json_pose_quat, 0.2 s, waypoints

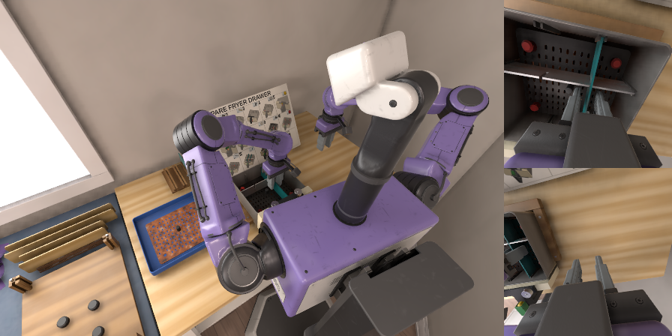R 419 -235 172, 0 0 -100, 17 -99 0, 28. L 401 -20 61, 0 0 -100, 17 -99 0, 28. Base. Camera -137 299 796, 64 -26 -72, -39 -92 -1
{"right": {"position": [0.419, -0.235, 0.172], "rotation": [0.001, 0.996, 0.085, 0.002], "gripper": 0.028}, "left": {"position": [0.401, -0.020, 0.061], "rotation": [0.000, -0.996, -0.086, 0.000], "gripper": 0.028}, "base": [0.000, 0.000, 0.000]}

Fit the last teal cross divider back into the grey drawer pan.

{"left": {"position": [0.401, -0.019, 0.064]}}
